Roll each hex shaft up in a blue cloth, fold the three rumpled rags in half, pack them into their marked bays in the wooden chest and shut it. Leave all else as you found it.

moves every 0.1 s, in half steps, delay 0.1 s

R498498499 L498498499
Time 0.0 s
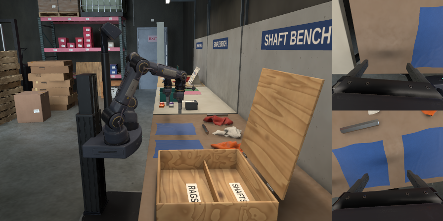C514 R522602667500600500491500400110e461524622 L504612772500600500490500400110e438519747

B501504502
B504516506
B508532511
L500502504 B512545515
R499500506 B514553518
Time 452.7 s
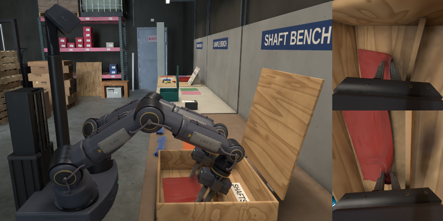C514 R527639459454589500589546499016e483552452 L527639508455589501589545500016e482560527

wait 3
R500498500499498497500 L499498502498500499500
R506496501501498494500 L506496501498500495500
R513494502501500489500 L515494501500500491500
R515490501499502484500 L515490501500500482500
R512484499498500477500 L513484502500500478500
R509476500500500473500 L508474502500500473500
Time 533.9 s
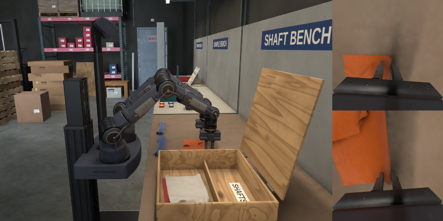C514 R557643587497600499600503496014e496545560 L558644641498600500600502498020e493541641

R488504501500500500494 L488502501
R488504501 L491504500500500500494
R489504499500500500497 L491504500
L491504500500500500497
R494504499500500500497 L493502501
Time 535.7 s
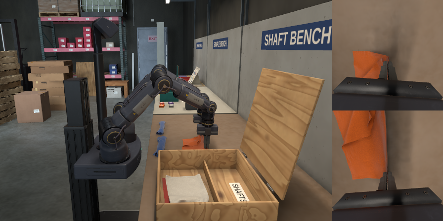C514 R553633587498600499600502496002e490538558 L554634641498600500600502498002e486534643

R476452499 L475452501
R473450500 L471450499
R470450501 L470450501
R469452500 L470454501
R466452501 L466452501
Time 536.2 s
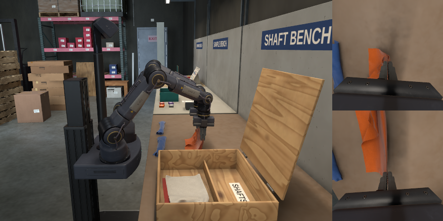C514 R546621587498600499600502496002e482531555 L547621641498600500600502498002e477527645

R461452502 L460452500
R457454500 L457454500
R457454500 L457454500
R464450500 L462450499
R470446501 L469446500500500500500
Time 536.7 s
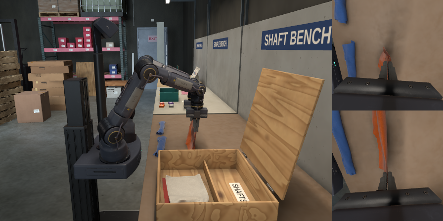C514 R537609588498600499600502496002e472524551 L537609641498600500600502497002e465520649

R479440498 L480440499
R487436495 L487436498
R493430492501498498500 L492430494
R494426490 L493426487499500497500
R493422483 L492422480
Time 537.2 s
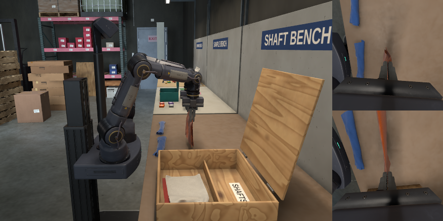C514 R533593586498600500600502497002e466521548 L534593641498600500600502498002e458517653

R491422473 L490422475
R490430466501498498500 L490430468
R490444466 L490444463501498498500
R491464473 L490464470
R494482481 L494482481
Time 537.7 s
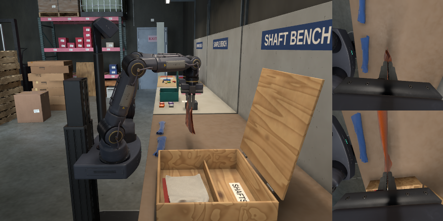C514 R531575579499600501600501498002e461519544 L532575633500600500600500499002e455516651

hold
R497498496
L497500501
hold
hold
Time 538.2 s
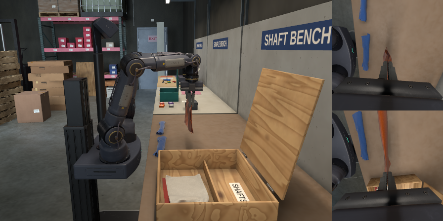C514 R530574577499600500600501498002e460519543 L531574631500600500600500499002e455516651

hold
hold
hold
hold
hold
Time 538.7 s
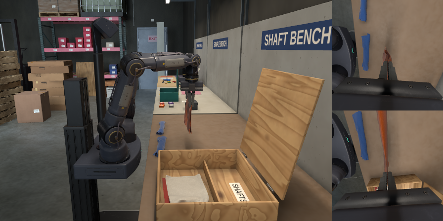C514 R530574577499600500600501498002e460519543 L531574631500600500600500499002e455516651

hold
hold
hold
hold
hold
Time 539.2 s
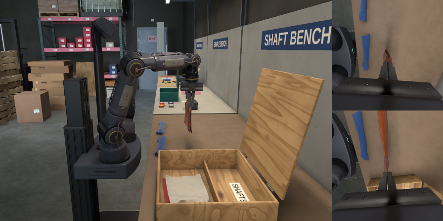C514 R530574577499600500600501498002e460519543 L531574631500600500600500499002e455516651

hold
hold
hold
hold
hold
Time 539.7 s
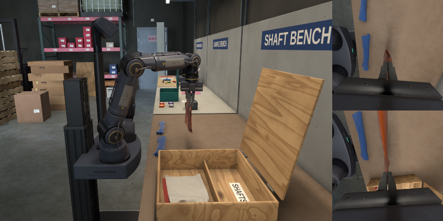C514 R530574577499600500600501498002e460519543 L531574631500600500600500499002e455516651

hold
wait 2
B499497500
B498489500
B496480500
R498498495501500498500 B495470500
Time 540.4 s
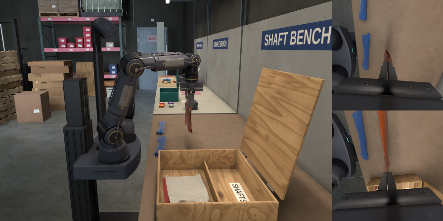C514 R530574574499600500600501498002e459519539 L530574628500600500600500499002e454516647

B493462499
B491453499
R496500498 B490446499
B489441499
B488435499
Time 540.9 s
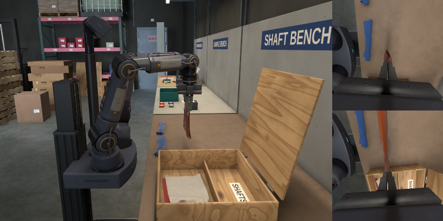C514 R525574548500600500600500497002e454519514 L526574602500600500600500498002e449516622

B487432499
B487430499
B487430499
B487427499
B487430499
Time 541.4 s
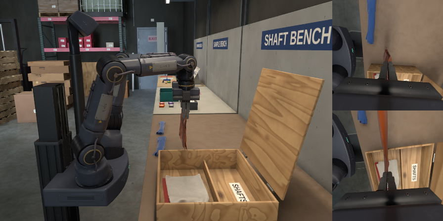C514 R517574512500600500600500497002e447519478 L518574566500600500600500498002e442516586

B487433499
B488438499
B490443499
B491450499
B492459499
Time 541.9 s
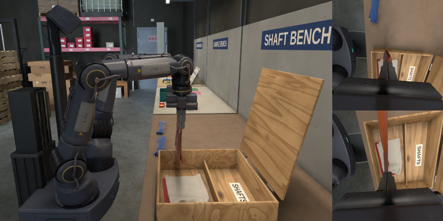C514 R511574480500600501600500497002e440519446 L512574534500600501600500498002e436516554

B494467499
B495475500
B497485500
B499493500
hold
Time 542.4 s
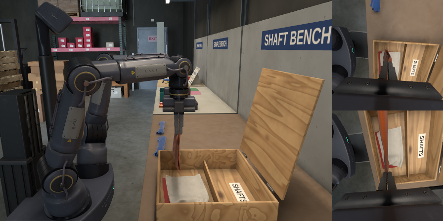C514 R508574468500600501600500496002e438519435 L510574522500600500600500497002e434516543

hold
hold
hold
hold
hold
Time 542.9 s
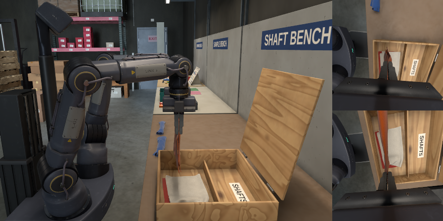C514 R508574469500600500600500496002e438519435 L510574523500600500600500497002e434516543

hold
hold
hold
hold
hold
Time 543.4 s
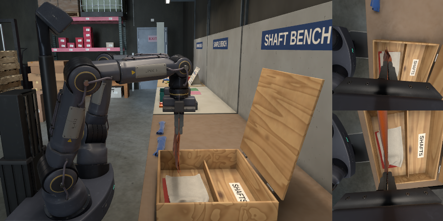C514 R508574469500600500600500497002e438519435 L510574523500600500600500497002e434516543

hold
hold
hold
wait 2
R490500479 L489500478
R482502460499498502500 L479502458499500502500
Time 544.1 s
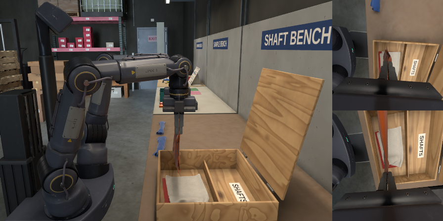C514 R508574469500600500600500497002e437519434 L510574523500600500600500498002e434516543

R478504451 L474504451501500503500
R479508458499498502500 L476508459500498504500
R480518469500498504500 L478518468
R481530477 L477530475498500504500
R481540484500500504500 L478540482500500504500
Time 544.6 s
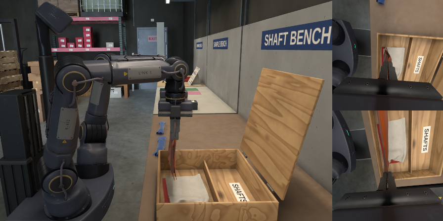C514 R504578458497600500600503498002e432518429 L504578512498600500600502498002e432516540

R480548486500500504500 L478548486500500504500
R481550493500500504500 L480548494500500504500
R481546497500500504500 L480546499
R481544502 L481546502500500504500
R481544502498500504500 L482544500
